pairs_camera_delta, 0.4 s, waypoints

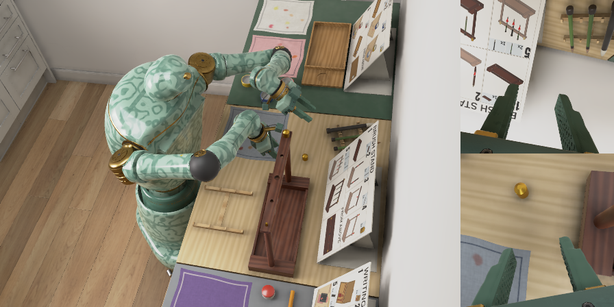R 169 -9 1907, 55 45 70, 12 79 -60, 49. L 278 -140 1817, 80 54 25, 32 -75 58, 42. Base. Camera 1627, -12 -60 -79

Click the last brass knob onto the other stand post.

R: position x=+69 y=-5 z=+26 rotation rx=-0.3 ry=+1.3 rz=-4.1 | L: position x=+72 y=-3 z=+83 rotation rx=+0.6 ry=-12.6 rz=-7.7 | base forward=+0 left=+0 turn_left=+0.0
